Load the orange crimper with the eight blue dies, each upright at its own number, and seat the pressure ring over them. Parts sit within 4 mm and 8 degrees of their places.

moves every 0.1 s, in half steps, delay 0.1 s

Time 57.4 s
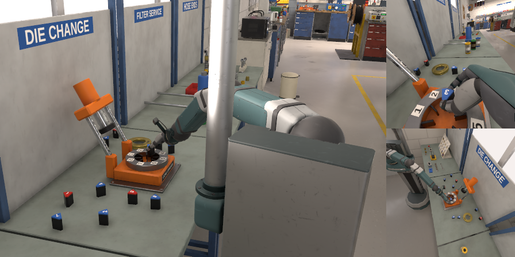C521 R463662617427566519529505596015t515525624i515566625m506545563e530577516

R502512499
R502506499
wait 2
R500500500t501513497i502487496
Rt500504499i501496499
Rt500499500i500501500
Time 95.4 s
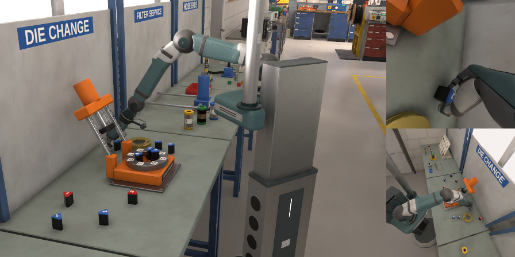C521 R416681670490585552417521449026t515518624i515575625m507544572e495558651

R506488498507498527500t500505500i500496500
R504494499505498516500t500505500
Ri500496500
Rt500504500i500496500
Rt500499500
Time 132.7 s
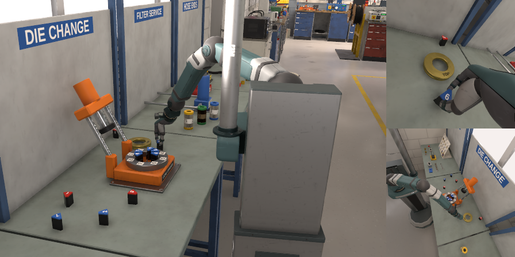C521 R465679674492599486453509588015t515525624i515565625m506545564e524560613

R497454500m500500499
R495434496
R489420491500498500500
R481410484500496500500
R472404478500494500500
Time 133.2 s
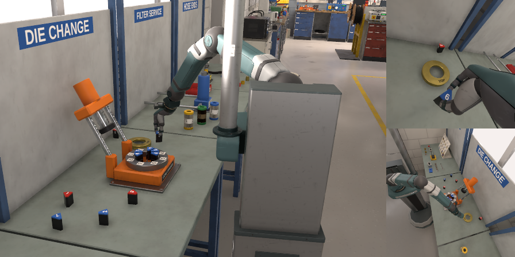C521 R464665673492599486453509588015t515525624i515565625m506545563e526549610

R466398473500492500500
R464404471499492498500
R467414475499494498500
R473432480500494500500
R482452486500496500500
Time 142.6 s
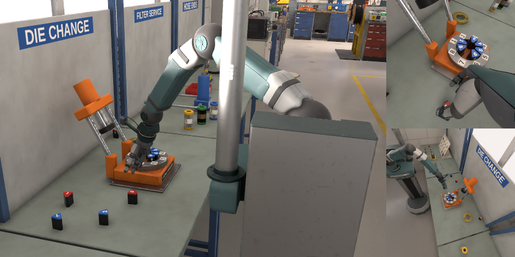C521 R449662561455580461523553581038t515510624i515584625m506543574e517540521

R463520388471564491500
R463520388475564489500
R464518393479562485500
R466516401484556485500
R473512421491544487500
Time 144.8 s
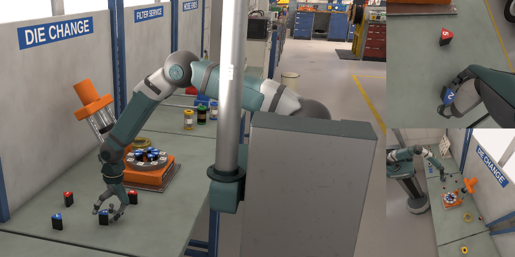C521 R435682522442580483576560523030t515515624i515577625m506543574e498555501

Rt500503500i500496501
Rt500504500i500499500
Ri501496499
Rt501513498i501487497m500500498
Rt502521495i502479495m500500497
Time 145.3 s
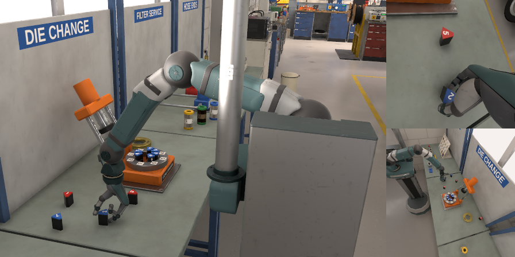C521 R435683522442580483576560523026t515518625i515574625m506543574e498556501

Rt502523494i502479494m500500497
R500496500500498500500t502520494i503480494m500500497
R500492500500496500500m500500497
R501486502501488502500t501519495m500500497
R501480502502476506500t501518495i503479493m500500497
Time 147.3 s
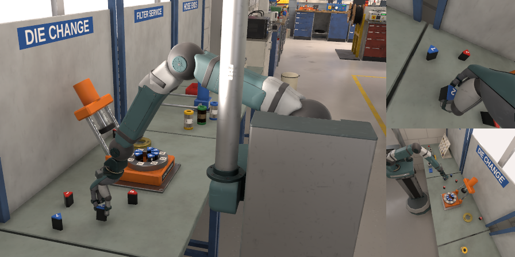C521 R434679522514596475421526556015t515526623i516568625m506544563e501550502

R501498494516466501500
R500498497508484501500
hold
hold
hold
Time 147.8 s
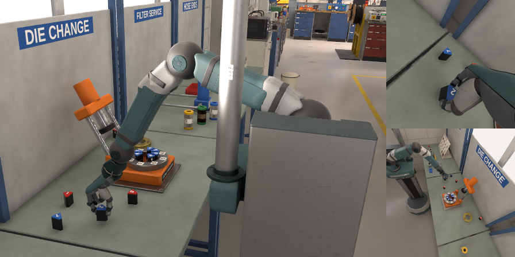C521 R434679521518598493408519534015t516526623i516568625m506545562e500549501

R500504500499498498500t502513497i501484496
R501510502500498497500t501509498i500487497
R503514500500498497500t501507499i500490498
R503516500500498497500t501506499i501492498
R503514500500498497500t500505499i501493498
R501510502t500504499i501496499
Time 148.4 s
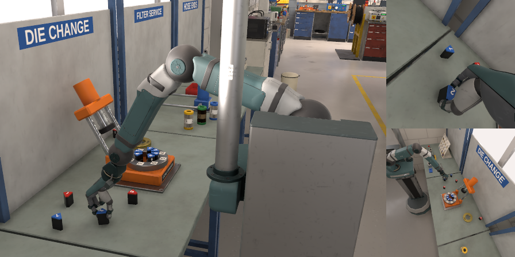C521 R434682521520598494408521533016t516525624i515567625m506545562e499552501

Rt500502500i500499500
Rt500501500i500502501
Rt500499500i500505501
Rt500497499i500506500
Rt500496500i500507500m500499505
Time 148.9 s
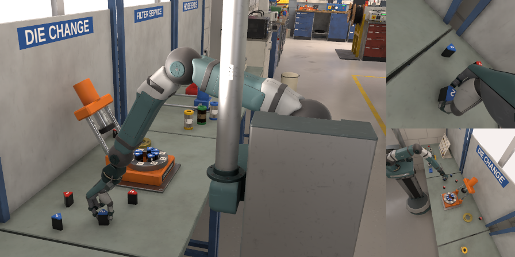C521 R435683522520598494408521532020t516522624i515568625m506545562e499553502

Rt499496500m500499506
Rt499498500m500500506
Rt499500500m500500506
R502496499501500502500m500499505
R502490499502498506500m500499504
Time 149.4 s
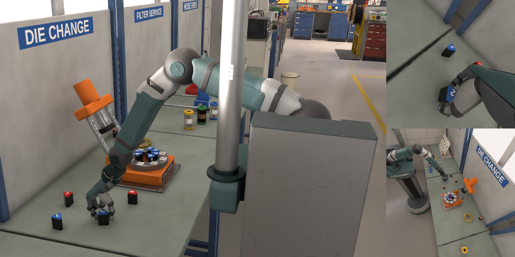C521 R435683522520598494408521532027t515518624i515575625m506545570e499553502

R502484499505498511500
R503482498506498515500i500499500m500500502
R503484498504498512500i500500501
R502488499503500508500t500504500i500496500
Ri500495500
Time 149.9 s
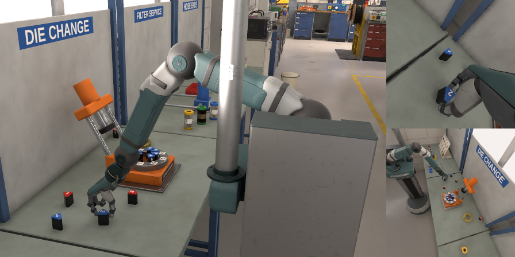C521 R435680521511599498406511531026t515519624i515575625m506543574e500549501

R500498500501500502500t500504500i500494499
R500500500t500503500i500495500
Rt500500501i500495500
Rt500498500i500496500
Ri500495500
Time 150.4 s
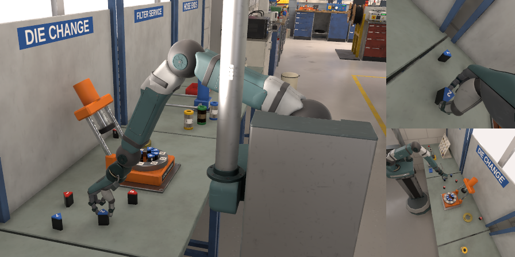C521 R435679521509600499406509531018t515522624i515568625m506543574e501548501

Rt500504499i500497499m500500499
Rt501508499i501495498m500500497
hold
Rt500507499m500500497
R501500502496506501500i500495499m500500497
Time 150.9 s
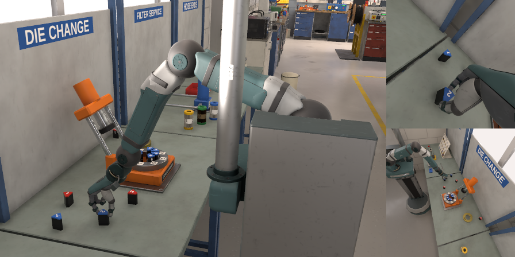C521 R435679521509600499406509531017t515523624i516565625m507544572e501548501

R501500502492516503500t500505499m500500497
R502500503487526507500m500500497
R502500503483532507500
R502502503486528508500m500500497
R502502503489520505500
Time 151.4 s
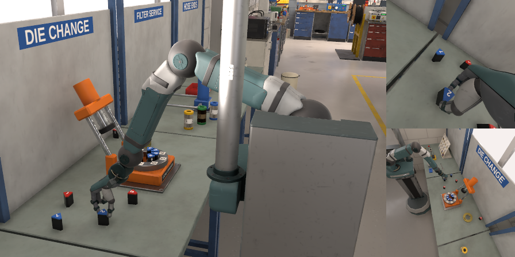C521 R435679522503599487413509549017t515523624i515565625m507544568e501548502

R503500500495510504500
hold
R500500500500500500500
hold
Rt500507499i501493499
Rt501513498i502488497m500501500
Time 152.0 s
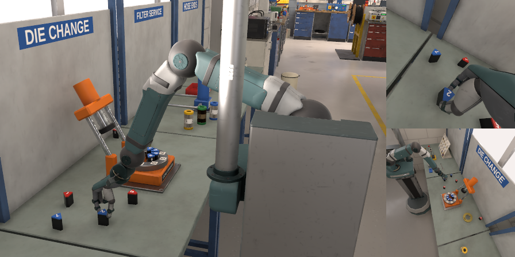C521 R435679522500599484417509554017t515523624i515565625m507544566e501548502

Rt501518496i503483495m500501499
R500496500m500501498
R500490500t501519495i502482494
R500472500m500500498
R502454503t502519495
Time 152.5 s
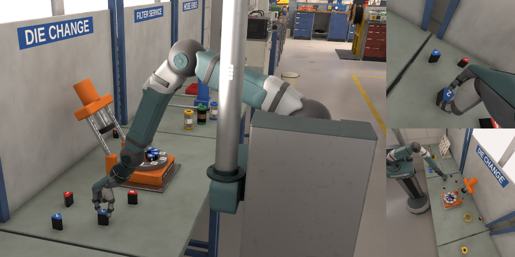C521 R435679522500599484416509554016t515524624i515564625m507545564e501548502

R505438516500502500500
R507430537500506500500
R514434564500510500500
R518440586502514499500
R522442602503516500500
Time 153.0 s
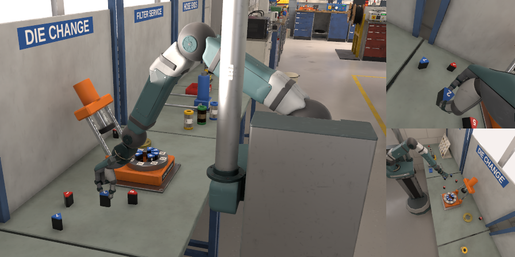C521 R436663530499599484419509558016t515524624i515564625m507545563e508537504

R525444613503518500500
R527450616502518499500
R526452617503518500500
R526462617503516500500
R527474619503516500500
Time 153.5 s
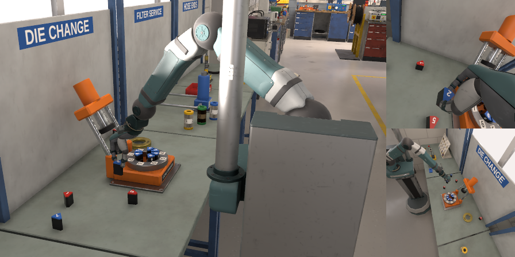C521 R442649559497599486430508571016t515524624i515564625m507545563e517532513

R529492622503516500500
R529504625503516500500
R529512625502514499500
R529514622504512499500
R528512613504512499500
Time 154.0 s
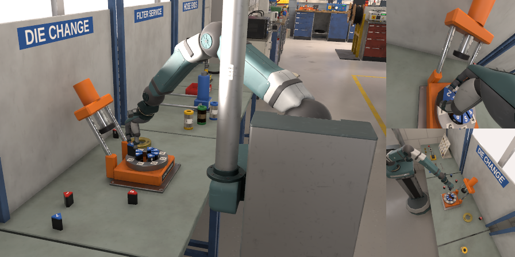C521 R449648592496599488441507580016t515524624i515564625m507545563e522541527

R524510601503510500500
R517508574503508500500
R512506548
R508500524503502500500
hold
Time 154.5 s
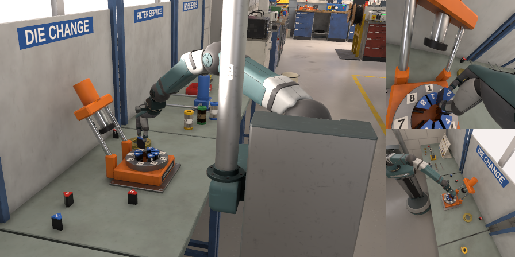C521 R454651615496599490448506585015t515524624i515564625m507545563e524555537

hold
hold
R500504500
R498512501499500498500
R498522501
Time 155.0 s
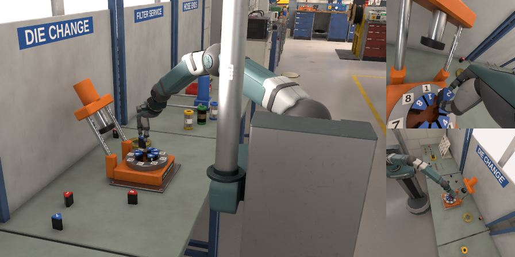C521 R455651616495599491448505585015t515524624i515564625m507545563e524556537

R498528501
R498528501
R500524500
R502518499
R502516499
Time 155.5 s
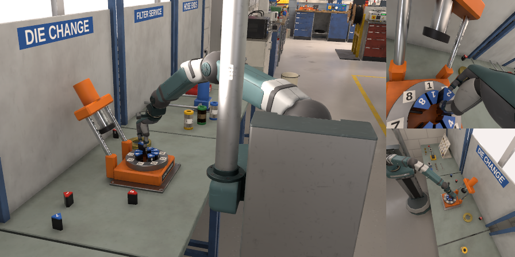C521 R454658617496599490448506585015t515524624i515564625m507545563e523562538

R500518500
R500520500
R500518500
R500510500
R502504499
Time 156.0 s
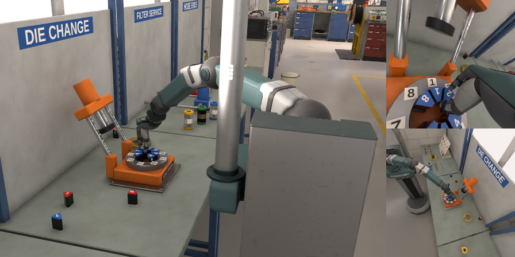C521 R454664616496599490448506585015t515524624i515564625m507545563e523566539

hold
Ri503483495
hold
R500502500499500498500t501514497i502487496
Rt500504499i500495499
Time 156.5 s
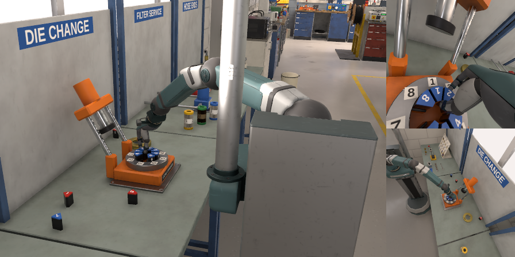C521 R454664617496599490448506585015t515525624i515565625m507545563e523566539

Rt500499500i500501500
Rt500497500i500503500
Rt500495500i500505500
Rt501495500i500508500m500499505
Rt500497500i500506500m500498507
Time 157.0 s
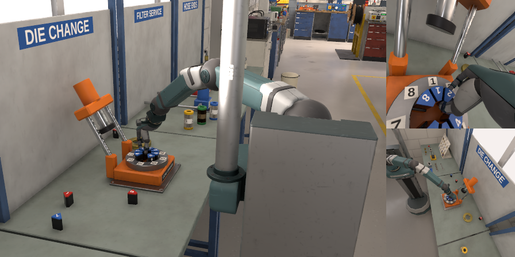C521 R454664616496599490448507585019t514522624i515567625m507545563e522567539

Rt500501500m500498507
Rt500498500i500504500m499500506
R500494500m499501505
R502486499
R499474496
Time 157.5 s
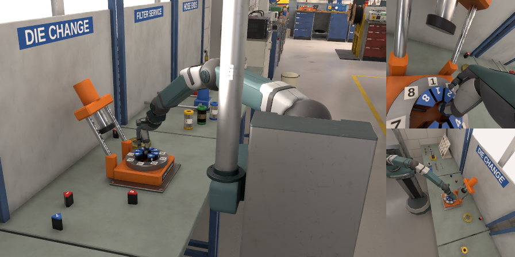C521 R454664616496599490448507585026t515518624i515575625m506543572e522567539

R493462487
R484462467500498503500
R474466447500496503500
R462478424498496504500
R451490405495496506500
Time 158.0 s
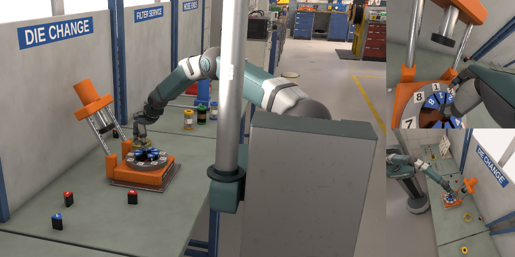C521 R451656610495599490446506584029t515516624i515577625m506543574e522557536

R448498394495494506500
R447498393495494506500
R446500391495492506500
R444502392495492506500
R443504391495492506500
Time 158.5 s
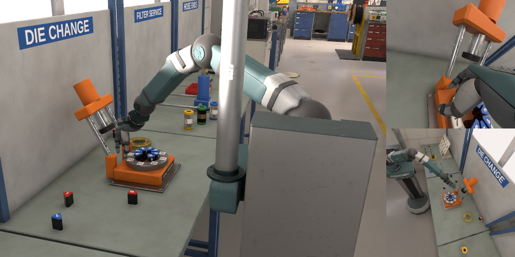C521 R437655582490598485441506581029t515516624i515577625m506543574e515547524

R443508391495492506500
R444512392494492505500
R447518393494492505500
R445522394494492505500
R445522394492492506500
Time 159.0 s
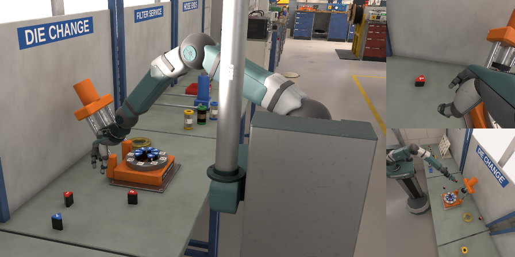C521 R422657554486597479435507576029t515516624i515577625m506543574e507546512

R446522391492492506500
R445522394494492505500
R452520404494492505500
R459516416494494505500
R470514438495496504500
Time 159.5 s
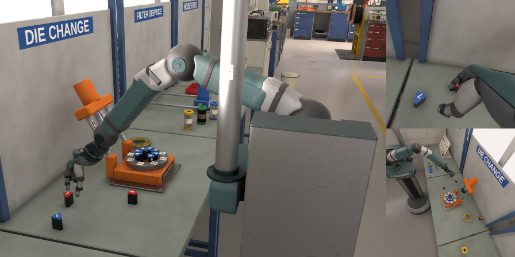C521 R408663526484595472429508570029t515516624i515577625m506543574e500551501

R479508458
R489504478498498501500
hold
hold
hold
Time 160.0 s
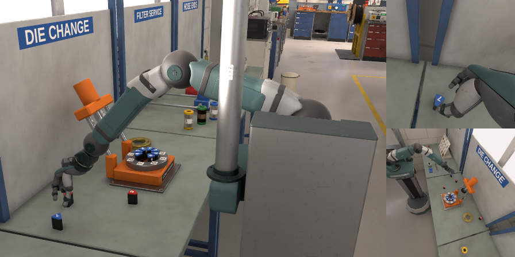C521 R403666516483594470428509568029t515516624i515577625m506543574e497555496

R500510497
R499522496
R495538494
R494548492
R494546492501498502500
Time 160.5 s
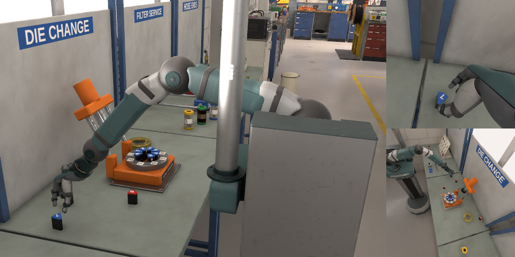C521 R402672515483594469427509568029t515516624i515577625m506543574e496558496

R495536494t500501500
R498524497t501505500i501495500m500500499
R499514498t500505500i500495500m500500501
Rt500505500i500495500
Rt500504500i500495500m500500501
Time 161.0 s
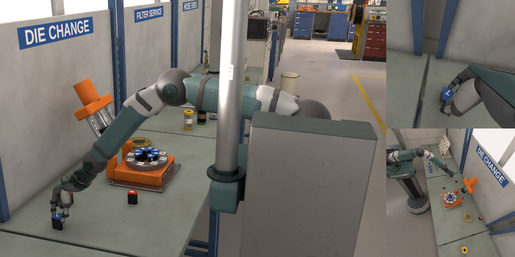C521 R401679514483594469427508567023t515520624i515573625m506543574e494566496

Rt500503500i500495500
Rt500503500i500495500
Rt500503500i500495500
Rt500504500i500499500
Rt500501500i500498499
Rt500504499i500494498m500500498
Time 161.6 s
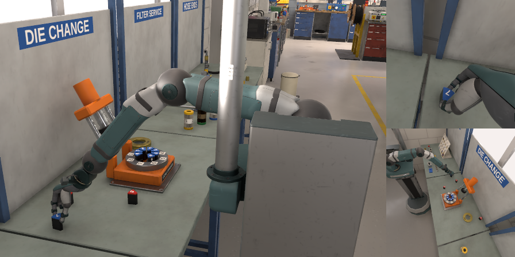C521 R401679514483594470427508567016t515525624i515568626m506543574e494566496

Rt500505499m500500497
R500500500502498499500i500493499m500500497
R499500498506488495500i501494499m500500497
R498500497515476489500m500500497
R496500495523462484500m500500497
